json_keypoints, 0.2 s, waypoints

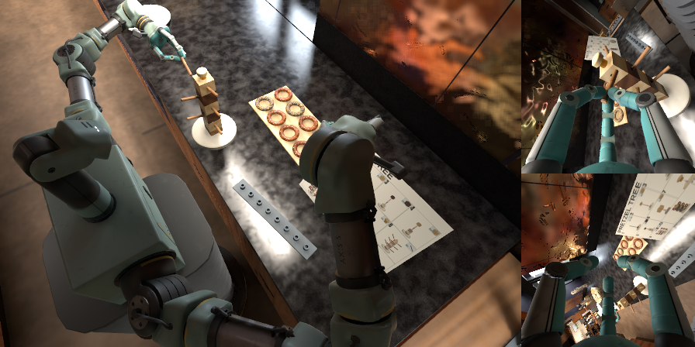R 521 -165 1427, 68 37 -64, -73 23 -64, 33, tips 0 -25 146, 21 12 147, -21 13 147. L 396 507 1219, 29 -92 -27, -89 -15 -43, 5, tips 0 8 145, 10 -6 145, -9 -5 146. Base. Camera 174 -362 1888, 27 42 -87, 84 -54 1
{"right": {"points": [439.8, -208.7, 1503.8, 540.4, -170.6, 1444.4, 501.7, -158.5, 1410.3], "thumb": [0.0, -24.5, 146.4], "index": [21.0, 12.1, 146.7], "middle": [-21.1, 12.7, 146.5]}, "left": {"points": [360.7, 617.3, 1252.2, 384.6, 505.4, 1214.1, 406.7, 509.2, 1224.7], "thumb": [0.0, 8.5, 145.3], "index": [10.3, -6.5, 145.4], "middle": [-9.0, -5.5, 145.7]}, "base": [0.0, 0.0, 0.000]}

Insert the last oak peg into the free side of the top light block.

{"right": {"points": [439.2, -208.8, 1504.0, 539.7, -170.7, 1444.6, 501.1, -158.6, 1410.6], "thumb": [0.0, -25.0, 145.8], "index": [20.9, 12.0, 146.7], "middle": [-21.9, 12.2, 145.8]}, "left": {"points": [384.1, 620.0, 1234.2, 412.4, 506.7, 1204.8, 430.7, 511.3, 1211.6], "thumb": [0.0, 2.5, 142.3], "index": [-1.7, -1.5, 139.4], "middle": [3.0, -1.5, 139.7]}, "base": [0.2, 0.0, 0.000]}
